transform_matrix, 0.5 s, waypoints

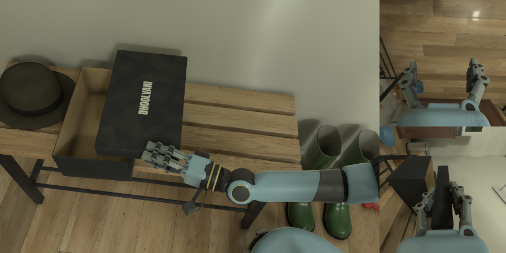R 537 -246 169, 98 -21 1, 0 3 100, 34. L 494 241 175, -6 0 -100, 0 100 0, 104. Camera 447 127 866, 0 -56 -83, -99 -10 7
right matrix: 0.214 0.001 0.977 0.537 0.976 0.030 -0.214 -0.246 -0.030 1.000 0.006 0.169; gripper: 0.034
left matrix: -0.998 0.000 -0.057 0.494 0.000 1.000 0.000 0.241 0.057 0.000 -0.998 0.175; gripper: 0.104

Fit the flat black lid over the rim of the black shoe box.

right matrix: 0.198 -0.003 0.980 0.660 0.979 0.042 -0.197 -0.223 -0.041 0.999 0.011 0.168; gripper: 0.029
left matrix: -0.998 0.000 -0.058 0.494 0.000 1.000 0.000 0.241 0.058 0.000 -0.998 0.175
